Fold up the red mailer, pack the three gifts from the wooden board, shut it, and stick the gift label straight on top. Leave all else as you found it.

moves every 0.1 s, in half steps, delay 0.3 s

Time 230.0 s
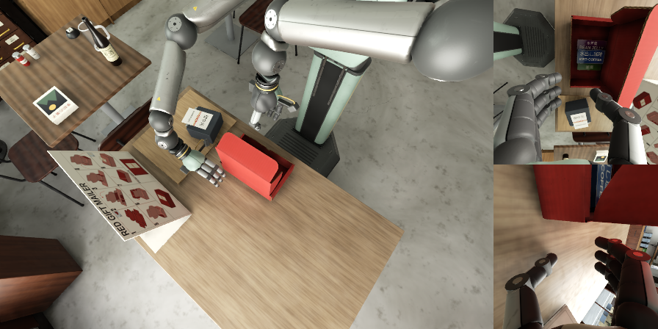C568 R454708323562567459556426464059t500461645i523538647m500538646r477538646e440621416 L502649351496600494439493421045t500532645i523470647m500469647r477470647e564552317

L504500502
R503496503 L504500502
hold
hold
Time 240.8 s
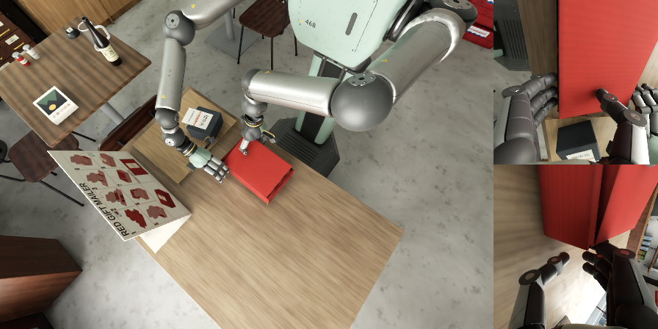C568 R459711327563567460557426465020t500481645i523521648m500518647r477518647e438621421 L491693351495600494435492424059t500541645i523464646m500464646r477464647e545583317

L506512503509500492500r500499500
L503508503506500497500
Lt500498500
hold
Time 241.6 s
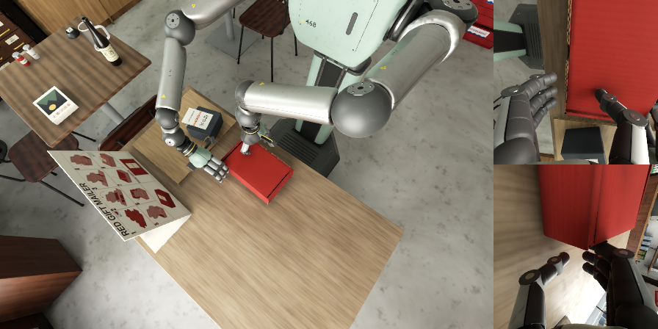C568 R459711328562567460557426465020t500481645i523519647m500518647r477518647e438621421 L493695353505600507436509424059t500540644i523463646m500463646r477462646e546587315

R455460530500510500500i500504500 L516462482497484500500t500495500i500505500m500505500r500505500
R453446540500508500500t500497500 L527468465496470501500t500495500i500505500m500505500r500505500
R452434549499508501500 L535474452496458501500t500495500i500505500m500505500r500505500
R460428558496510501500 L541480444496452501500t500495500i500505500m500505500r500505500
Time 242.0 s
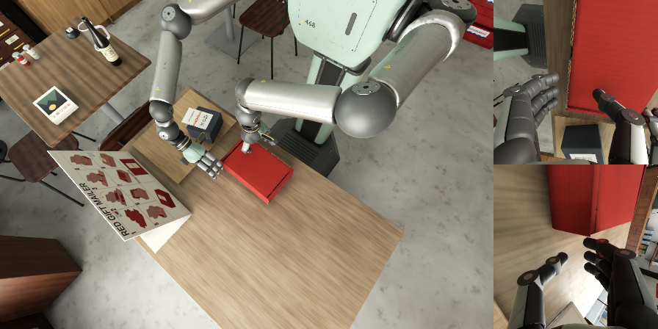C568 R452707331560567456555426461026t500478645i523521647m500521647r477521647e435620426 L494690352506600508439510421052t500536645i523466646m500466646r477466646e547585314

R467422565494516500500 L543482440493448501500t500495500i500505500m500505500r500505500
R475426574492524500500 L542482443493448501500t500495500i500505500m500505500r500505500e554492470
R484434574492530500500 L541482444494450503500t500495500i500504500m500505500r500505500e555488474
R488450579494536500500 L541484441497448503500t500496500i500504500m500504500r500505500e561496472
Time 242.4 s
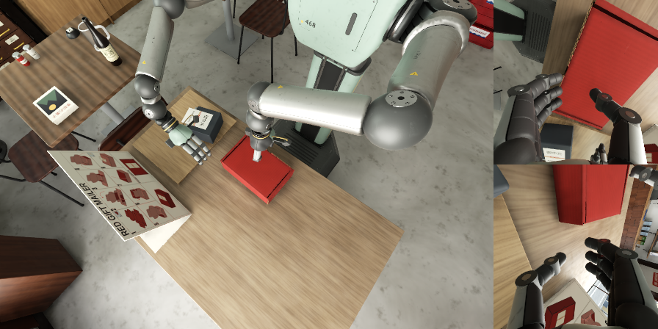C568 R441692342556567450552425458030t500476645i523523647m500523647r477523647e430613442 L502685340503600505468506406041t500531645i523472646m500472646r477471646e558583307

R493468576496542498500 L537486442501450504500t500496500i500504500m500504500r500505500
R496484576499548496500 L531492442511454506500t500496500i500504500m500504500r500505500
R499494579502550496500 L524496443521458511500t500496500i500504500m500504500r500505500
R499496579502552496500 L520498444526460514500t500496500i500504500m500504500r500505500
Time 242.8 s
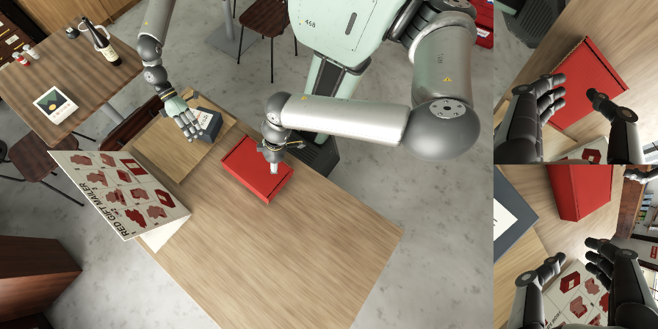C568 R437680359540564435541424450030t500475645i523523647m500523647r477523647e430609472 L510682328499600503506503400031t500526645i523477646m500477646r477477646e571581300

R499496579502554496500 L520500447529460517500t500496500i500504500m500504500r500505500
R499496579502554496500 L518500449530462518500t500496500i500504500m500504500r500505500
R499496579502552496500 L518500449532462517500t500496500i500504500m500504500r500505500
R498498578502550496500 L517500450532462517500t500496500i500504500m500504500r500505500
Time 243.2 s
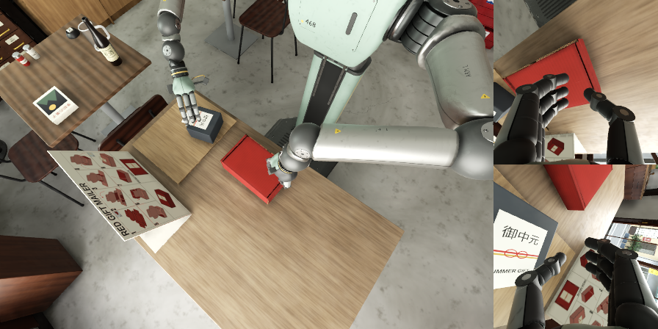C568 R435678376514565425517424438030t500475645i523523647m500523647r477523647e439604497 L514681315488598517537520409022t500521645i523481646m500481646r477483646e590586293

R496502579500550497500e550478555 L515500451530462518500t500496500i500504500m500504500
R500510581496540498500e551476551 L513500458525468515500t500496500i500504500m500504500
R502516579494526500500e546476539 L511500471518478511500t500496500i500504500
R501524572493514501500 L508500485510488508500t500500501i500499500m500499500
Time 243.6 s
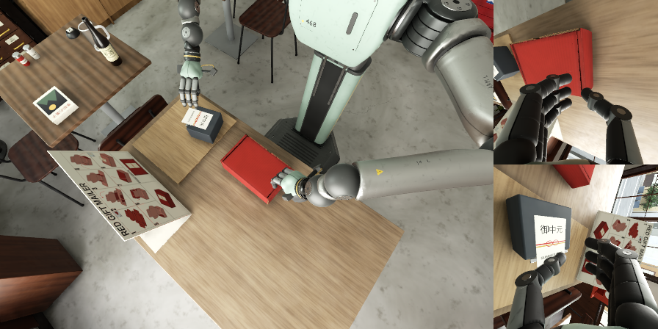C568 R433678394485566426489425435030t500475645i523523647m500523647r477523647e451596513 L517681304468589533557546432013t500517645i523486646m500486646r477488647e610594291

R500524557491506502500 L502500496503496503500t500495498i500502499m500503499r500504499
R501516534 Lt500499500i500501500m500501500r500501500
R501504510499500501500 Lt500498499i500501500m500501500
Lt500493498i500503499m500503499r500503499
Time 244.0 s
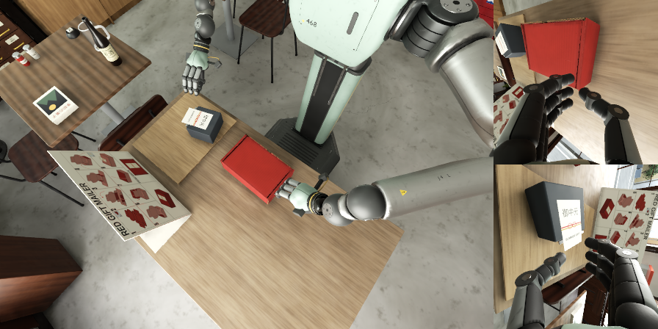C568 R433682410472562427478422442030t500475645i523523647m500523647r477523647e461591523 L519681299457582538562557446008t500514645i523488646m500488646r477490646e620599292

Lt500487495i500506498m500506498r500506498
Lt500501501i500500501m500500501r500499500
Lt500504502
hold
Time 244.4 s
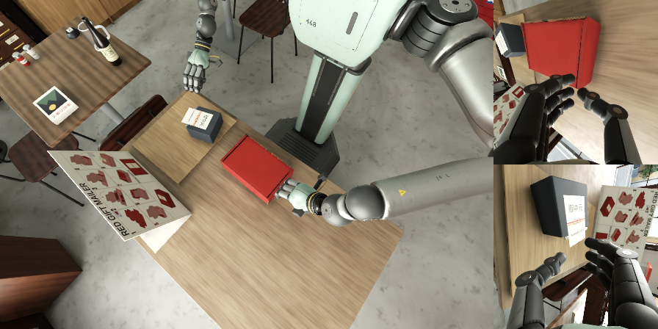C568 R433683413471561426478421443030t500475645i523523647m500523647r477523647e463590524 L519681299457582538562557446001t500510643i523490646m500491646r477492646e620599292

L500498503
hold
L501498501
hold
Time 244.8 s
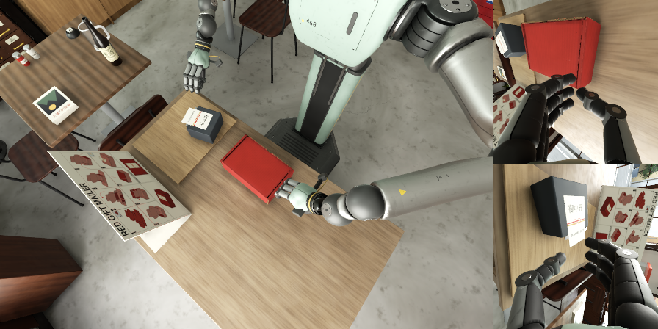C568 R433683413471561426478421443030t500475645i523523647m500523647r477523647e463590524 L519681299457582537562557446003t500511644i523490647m500490647r477491646e620599292

hold
R500514500487500504500
R497530497476500509500
R493542495465500512500
R489550494460500515500
R486550488461500516500
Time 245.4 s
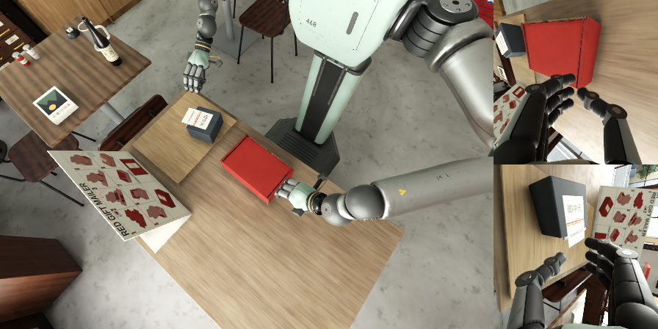C568 R433685412471558424479419446030t500475645i523523647m500523647r477523647e462591523 L518681299457582538562557446004t500511645i523490647m500490647r477491646e620599292

R487542477465500515500e435598402
R492532464473500511500e461592422
R493518460481502506500e484568450
R491506460490502504500e493538471
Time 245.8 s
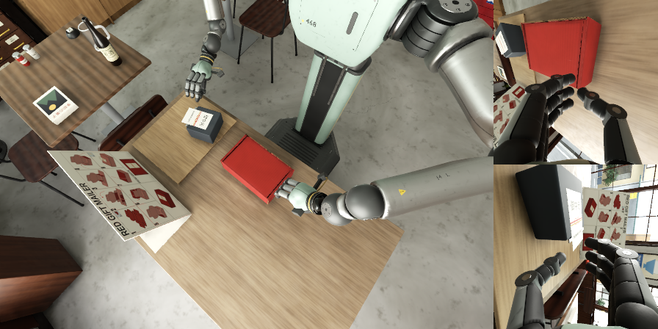C568 R431694410467533411489405469030t500475645i523523647m500523647r477523647e447605509 L518681299457582537562557446004t500511645i523490647m500490647r477491646e620599292

R489500464
R490498468
R491498476
R498498489
